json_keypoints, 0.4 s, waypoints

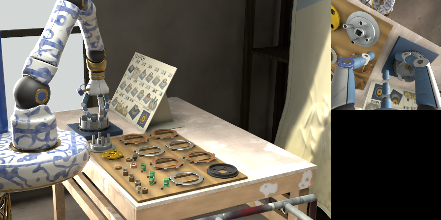R 287 348 110, 0 1 -100, -18 98 1, 53, tips 0 -38 147, 29 16 147, -27 16 147. Base. Camera 144 -1590 708, 20 94 -29, 98 -21 1
{"arm": {"points": [286.7, 346.8, 230.3, 293.0, 312.7, 109.8, 280.0, 384.0, 110.8], "thumb": [0.0, -38.3, 146.9], "index": [28.5, 16.2, 146.6], "middle": [-27.3, 16.0, 146.6]}, "base": [0.0, 0.0, 0.000]}

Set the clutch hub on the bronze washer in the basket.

{"arm": {"points": [290.4, 314.0, 227.1, 296.8, 287.7, 106.8, 283.0, 342.9, 107.4], "thumb": [0.0, -27.0, 145.3], "index": [20.2, 11.8, 144.4], "middle": [-19.4, 11.7, 144.4]}, "base": [-0.1, 0.0, 0.000]}
